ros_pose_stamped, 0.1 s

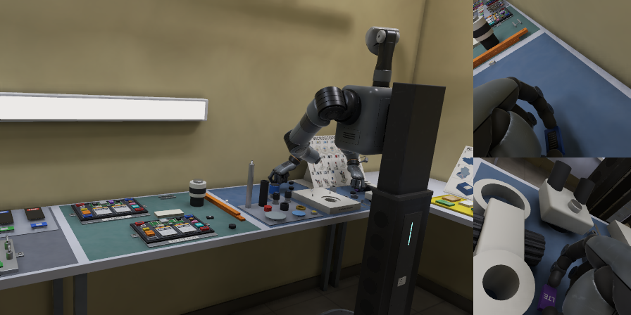R 420 -415 7, 0 0 -100, -87 49 0, 12, tips 18 26 107, 26 64 109, 6 44 73, -13 40 64. L 592 -4 35, 20 -6 -98, -10 -99 4, 13, tips 17 -25 108, 26 -66 109, 6 -45 64, -14 -43 56. Base. Camera -945 1305 588, 81 -55 -21, -54 -84 8
right_pose: {position: {x: 0.4200, y: -0.4152, z: 0.0068}, orientation: {x: 0.504, y: -0.864, z: 0.000, w: 0.002}}
right_gripper: {position: 0.0117}
right_thumb: {thumb_x: 0.0177, thumb_y: 0.0258, thumb_z: 0.1074}
right_index: {index_x: 0.0255, index_y: 0.0642, index_z: 0.1090}
right_middle: {middle_x: 0.0056, middle_y: 0.0438, middle_z: 0.0726}
right_ring: {ring_x: -0.0131, ring_y: 0.0402, ring_z: 0.0645}
left_pose: {position: {x: 0.5922, y: -0.0043, z: 0.0347}, orientation: {x: 0.994, y: -0.047, z: 0.100, w: 0.025}}
left_gripper: {position: 0.0134}
left_thumb: {thumb_x: 0.0175, thumb_y: -0.0253, thumb_z: 0.1079}
left_index: {index_x: 0.0256, index_y: -0.0655, index_z: 0.1094}
left_middle: {middle_x: 0.0056, middle_y: -0.0447, middle_z: 0.0638}
left_ring: {ring_x: -0.0136, ring_y: -0.0429, ring_z: 0.0560}
base: {forward: 0.0000, left: 0.0000, turn_left: 0.000}

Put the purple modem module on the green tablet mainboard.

right_pose: {position: {x: 0.4208, y: -0.4132, z: 0.0192}, orientation: {x: 0.504, y: -0.864, z: 0.000, w: 0.003}}
right_gripper: {position: 0.0000}
right_thumb: {thumb_x: 0.0175, thumb_y: 0.0296, thumb_z: 0.1065}
right_index: {index_x: 0.0245, index_y: 0.0591, index_z: 0.1070}
right_middle: {middle_x: 0.0056, middle_y: 0.0439, middle_z: 0.0695}
right_ring: {ring_x: -0.0132, ring_y: 0.0402, ring_z: 0.0614}
left_pose: {position: {x: 0.5921, y: -0.0043, z: 0.0349}, orientation: {x: 0.994, y: -0.047, z: 0.100, w: 0.025}}
left_gripper: {position: 0.0000}
left_thumb: {thumb_x: 0.0185, thumb_y: -0.0311, thumb_z: 0.1051}
left_index: {index_x: 0.0247, index_y: -0.0574, index_z: 0.1058}
left_middle: {middle_x: 0.0056, middle_y: -0.0448, middle_z: 0.0638}
left_ring: {ring_x: -0.0135, ring_y: -0.0429, ring_z: 0.0559}
base: {forward: -0.0001, left: 0.0000, turn_left: 0.000}
